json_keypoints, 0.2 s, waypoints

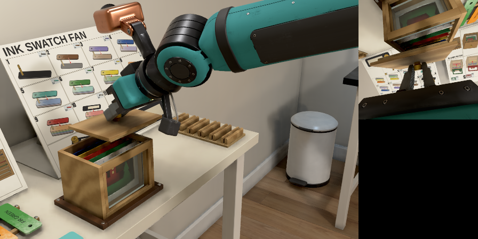R 777 386 969, 75 23 -62, -28 96 2, 19. Camera 109 659 1247, 79 -48 -38, -53 -85 -1
{"arm": {"points": [687.7, 358.3, 1043.9, 782.7, 367.3, 968.5, 771.9, 404.6, 969.4]}}

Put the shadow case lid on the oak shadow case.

{"arm": {"points": [679.8, 385.4, 1030.2, 771.8, 404.8, 954.9, 766.0, 424.0, 955.5]}}
